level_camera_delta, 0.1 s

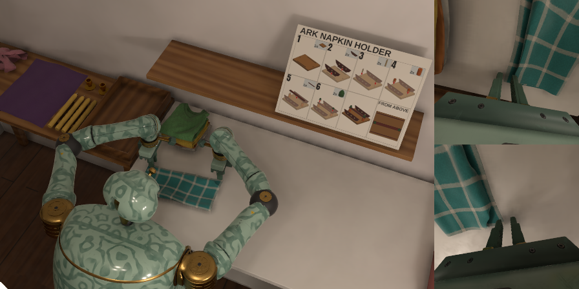R 23 1623 1148, -1 100 -3, 31 3 95, 18. L -242 1623 1206, 0 100 -3, -31 -3 -95, 19. Base. Camera 1648, 0 78 62, 100 -1 0

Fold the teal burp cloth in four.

R503484505504500498500 L503483505504500499500 B500500500
